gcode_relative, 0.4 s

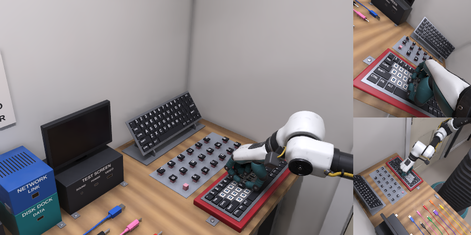R 394 -395 823, 0 0 -100, 100 -10 0, 6, tips 17 31 107, 18 60 108, 6 44 67, -10 41 60, -21 40 54. Base. Camera 202 226 1360, 47 -73 -49, -82 -56 5

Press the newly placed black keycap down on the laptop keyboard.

G91 G1 X0.5 Y0.3 Z-0.3 A0.0 B0.0 C0.0 S13.0
M100 (thumb) -0.2 -1.7 0.0
M100 (index) -1.0 3.6 0.1
M100 (middle) 0.0 -0.1 6.8
M100 (ring) 0.1 -0.2 2.2
M100 (little) -0.5 -1.1 4.7
